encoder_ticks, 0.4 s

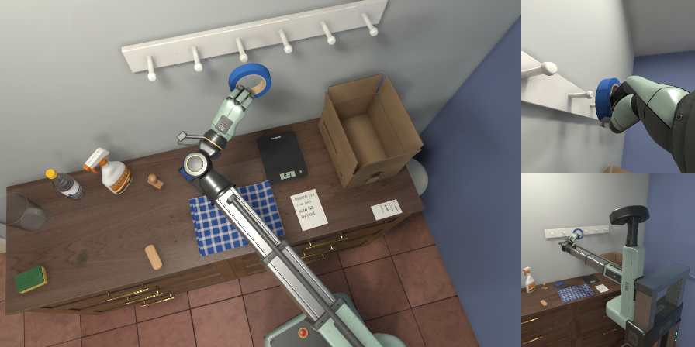R joints -14 101 170 170 -102 -75 98, 878 -20 1361, 56 -75 -35, -3 -45 89, 11, tips 16 34 124, 21 60 125, 3 60 125, -12 53 119. Torso joints 676. Camera 339 214 2218, 33 -18 -93, -48 -88 0
1891,3200,170,170,882,1194,3168,11,16,34,124,21,60,125,3,60,125,-12,53,119,676

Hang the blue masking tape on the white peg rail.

1899,3201,177,177,890,1218,3167,0,19,67,109,20,43,118,5,46,119,-12,54,119,676
